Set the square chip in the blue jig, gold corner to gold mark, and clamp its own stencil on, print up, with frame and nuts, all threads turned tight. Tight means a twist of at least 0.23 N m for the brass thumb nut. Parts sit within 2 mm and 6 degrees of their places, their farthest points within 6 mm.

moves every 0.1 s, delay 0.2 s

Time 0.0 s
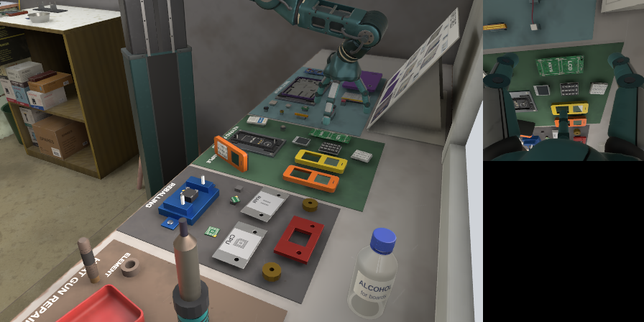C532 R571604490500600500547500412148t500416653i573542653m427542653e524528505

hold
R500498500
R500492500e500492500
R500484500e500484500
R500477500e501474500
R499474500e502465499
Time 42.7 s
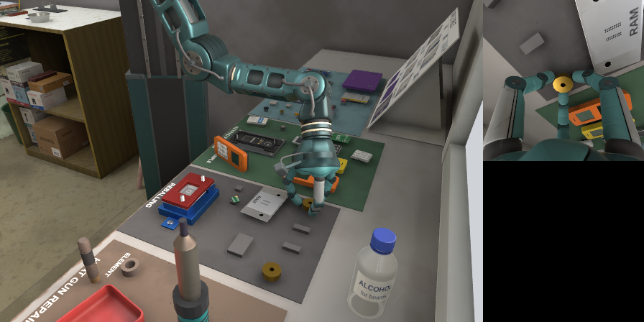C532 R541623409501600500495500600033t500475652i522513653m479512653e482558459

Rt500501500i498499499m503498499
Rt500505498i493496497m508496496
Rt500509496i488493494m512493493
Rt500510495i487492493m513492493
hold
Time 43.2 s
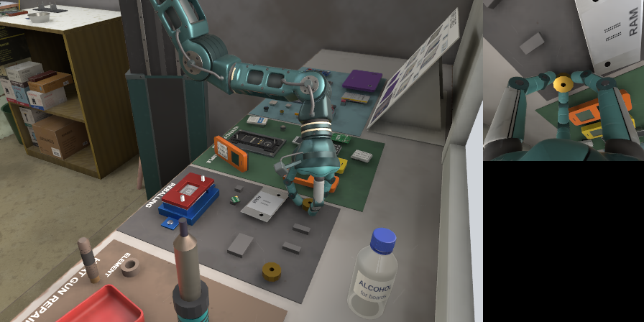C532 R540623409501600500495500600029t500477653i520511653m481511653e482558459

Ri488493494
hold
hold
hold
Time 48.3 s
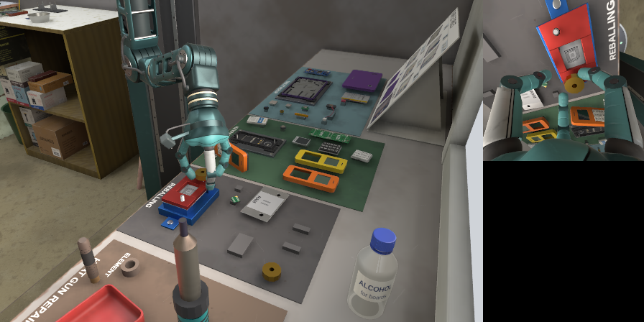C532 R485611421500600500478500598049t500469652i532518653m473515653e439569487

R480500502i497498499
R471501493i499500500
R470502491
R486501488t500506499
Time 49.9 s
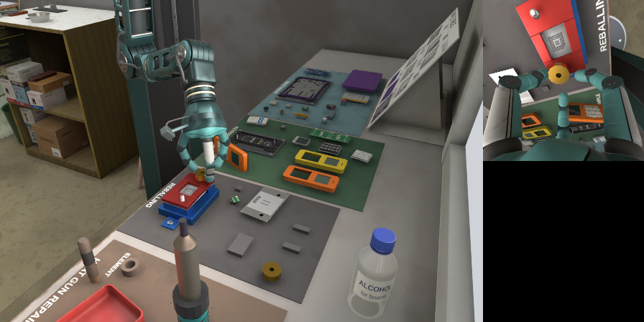C532 R481611424500600500477500597048t500464653i526515652m473515653e436568492

R507499483
R520499479t500501500
R524500478t500499500
R519501494m505497498
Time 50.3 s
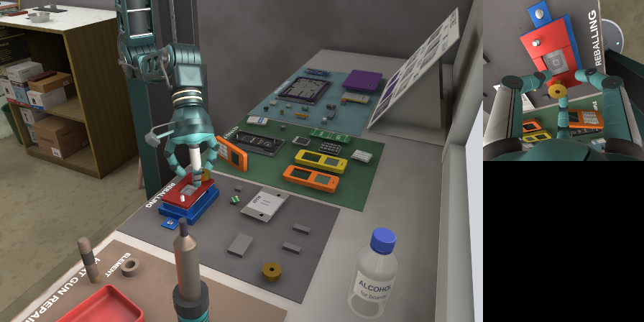C532 R479611419500600501477500597048t500470652i527515653m469518654e440569488

R511500516m502499499
R507499530
R506500533
R496500519i493496498
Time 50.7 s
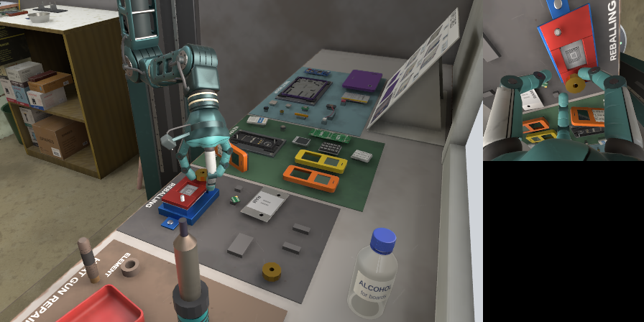C532 R485611421500600500477500597049t500469652i532519654m473515652e439569487

R482500502i497498499
R473501492i499500499
R469501490i501500500
R484501488t500506499
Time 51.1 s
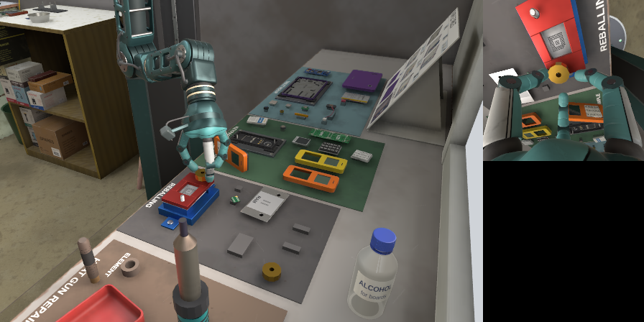C532 R481611424500600500477500597048t500464653i526515652m473515652e436568492

R506499483
R520499479t500501500
R524500478
R520501494t500499500m505497499
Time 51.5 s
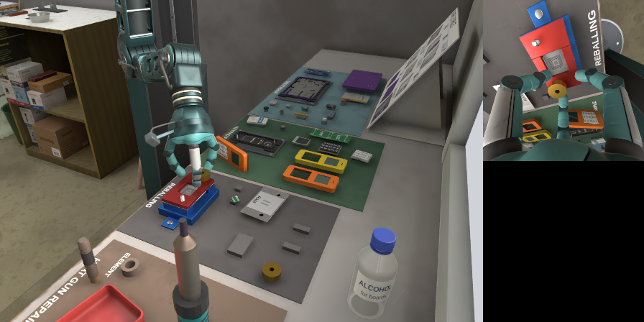C532 R479611419500600500477500597048t500470652i527515652m469518653e440569488

R512500515
R507499529m501500500
R506500533i494497499
R496500520i493496499
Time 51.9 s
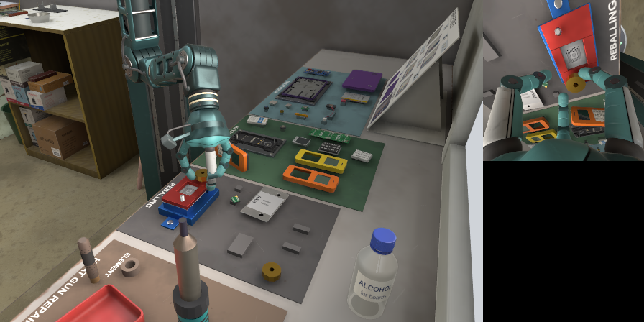C532 R485611421499600500477500597050t500469652i533519653m474515652e439569487

R481500502
R472501492i499500500
R467501491t500504499
R476501497t500506499
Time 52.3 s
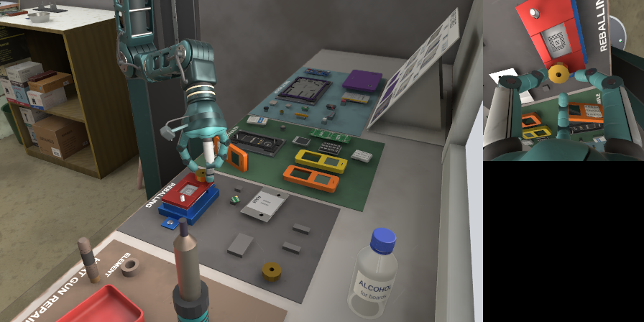C532 R481611424500600500477500597048t500464653i526515652m473515652e436568492

hold
R499499501t500501500
hold
Rt500499500
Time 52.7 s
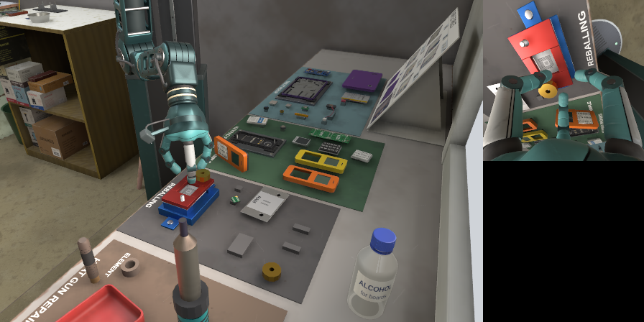C532 R474611424500600500477500597044t500470652i526515652m473515652e436567495

hold
R499500500
R504500496
R513500487
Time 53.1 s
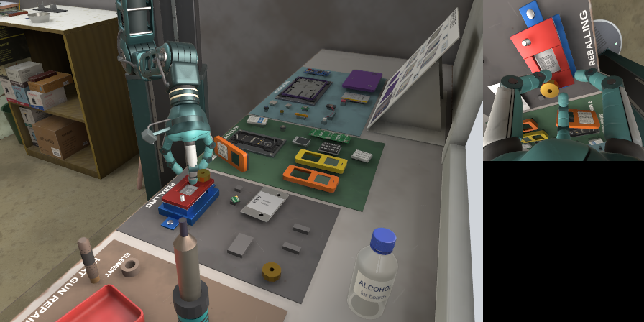C532 R475611423500600500478500597045t500469652i526515652m473515652e436567495

R520500480
R523500476
R520500486
R513500508
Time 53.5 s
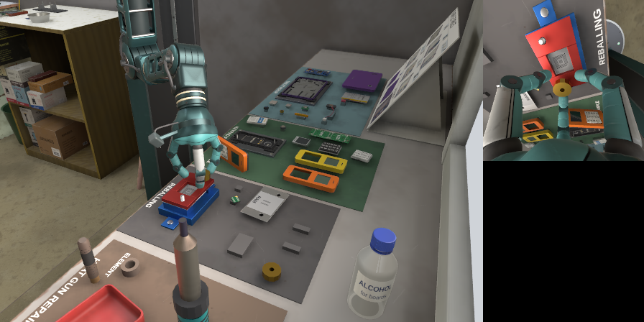C532 R481611417500600500477500597047t500469652i526515652m471517653e441569486

R508500525
R508500534
R503500526
R488500509i495497498
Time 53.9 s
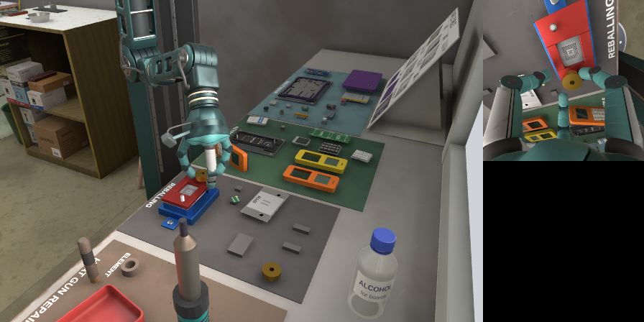C532 R486611423500600500477500597048t500469652i531518653m473516652e438569487

R476500495i498499499
R468501491
R475501490t500505499i501500500
R496500486t500505499
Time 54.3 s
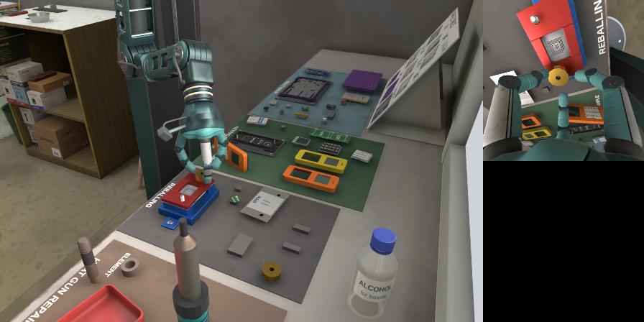C532 R477611423500600500477500597046t500467653i526515652m473516652e436568493

R516500481t500502500i501500501
R524500477t500500501
R522500485t500499500
R515500506m504498499
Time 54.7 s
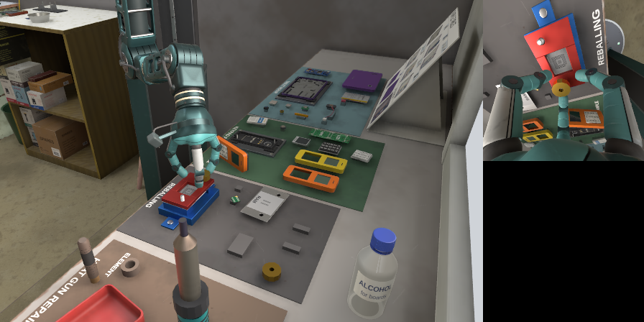C532 R481611417500600500477500597047t500470653i527516653m470517653e441569486

R508500524m501499500
R507500534i497498499
R502500527i492496498
R488500509
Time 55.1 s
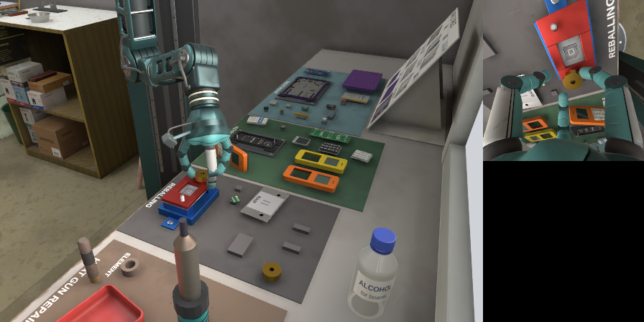C532 R486611423500600500477500597048t500469652i531518654m473515652e438569487

R476500495i498499499
R468501491
R474501489t500504499i501500500
R495500485t500506499
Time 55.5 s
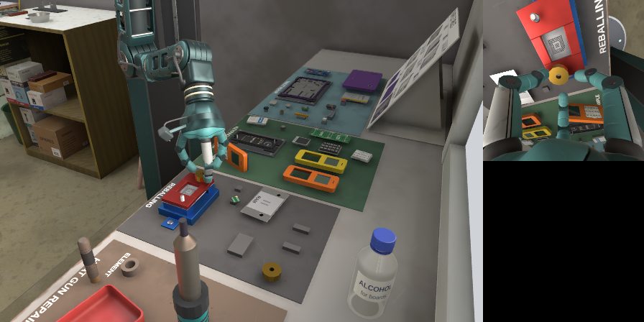C532 R479611424500600500477500597047t500465653i526515652m473515653e436568493

R514499481t500502500
R524500477
R524500484t500499500
R516501504m504498498
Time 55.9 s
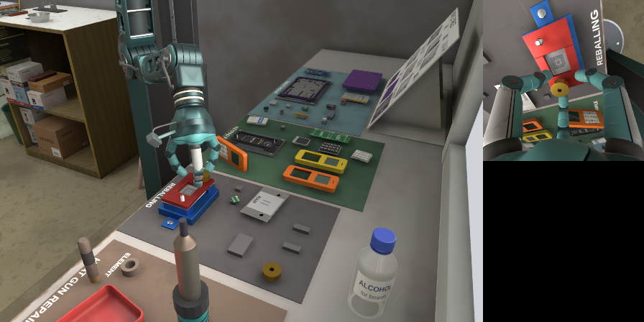C532 R481611418500600500477500597047t500470652i526515652m470517653e441569486

R509500523m501499499
R508500534
R502501528t500501500i495497499m501499500
R491501503t500505498i491495497m506497498
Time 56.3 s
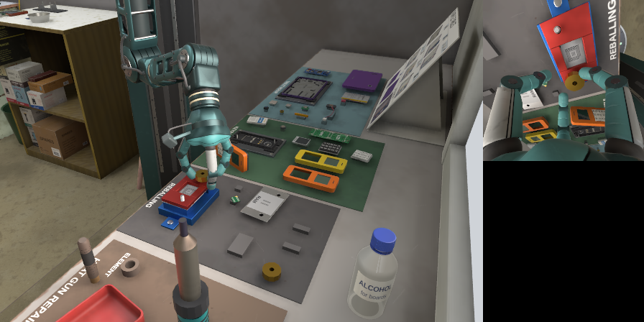C532 R486611422500600500477500597049t500469652i533519653m474515652e438569487

R487501487t500508498i490494497m510494497
R491502487t500509497i490494496m510494496
R495501494t500507498m508496497
Rt500504499i494497498m504498499
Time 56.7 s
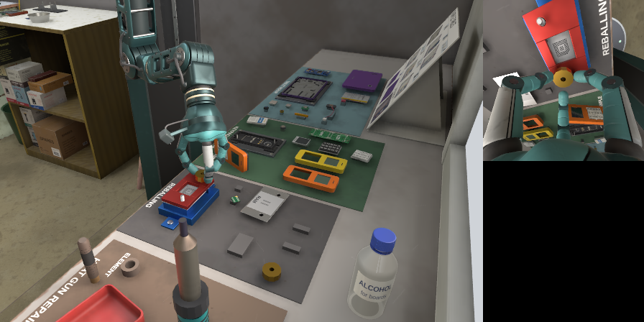C532 R483612422500600500477500597032t500475650i523513651m482511649e438569489

R498499500t500501501i497498500m500500501
Rt500506499i492495498m507496498
Rt500515494i482490491m516491491
Rt500520490i476486486m522488486
